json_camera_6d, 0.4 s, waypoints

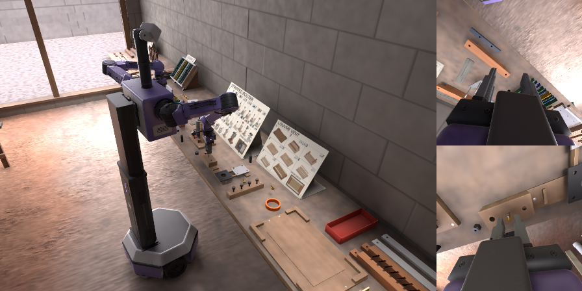R -60 32 1933, 1 85 52, 29 50 -82, 22. L -425 -386 2308, 1 85 53, -86 -27 44, 52. Base. Camera 1131, -1 -85 -52
{"right": {"position": [-0.060, 0.032, 1.933], "rotation": [0.956, -0.163, 0.243, 0.293, 0.496, -0.817], "gripper": 0.022}, "left": {"position": [-0.425, -0.386, 2.308], "rotation": [-0.517, 0.458, -0.723, -0.856, -0.267, 0.443], "gripper": 0.052}, "base": [0.000, 0.000, 0.000]}

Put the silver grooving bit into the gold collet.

{"right": {"position": [-0.060, 0.060, 1.950], "rotation": [0.956, -0.164, 0.242, 0.292, 0.497, -0.817], "gripper": 0.022}, "left": {"position": [-0.425, -0.386, 2.308], "rotation": [-0.517, 0.458, -0.723, -0.856, -0.267, 0.443], "gripper": 0.052}, "base": [0.000, 0.000, 0.000]}
